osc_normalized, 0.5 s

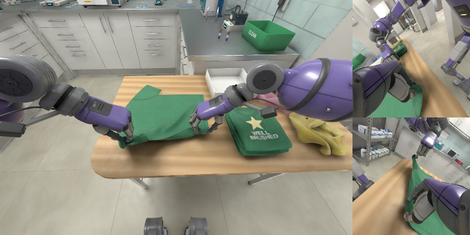R 415 -101 850, -5 0 -100, 3 100 0, 32, tips 15 23 124, 22 70 125, 4 71 125, -12 71 122. L 353 151 896, 0 0 -100, -3 100 0, 0, tips 16 -38 123, 17 -54 124, 7 -45 63, -10 -43 56. Base. Head 0 52. Camera 188 0 1205, 62 0 -78, 0 -100 0

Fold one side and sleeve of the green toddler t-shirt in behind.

[-0.066, -0.029, -0.036, -0.004, -0.034, 0.050, 0.34, 0.000, 0.000, 0.000, -0.004, 0.002, 0.007, -0.001, -0.012, 0.007, 0.000, 0.000, 0.000, -0.030, -0.031, -0.063, 0.000, 0.055, 0.000, 1.00, 0.000, 0.000, 0.000, 0.000, 0.000, 0.000, 0.000, 0.000, 0.000, 0.000, 0.000, 0.000, 0.000, 0.000, 0.000, 0.000, 0.000]
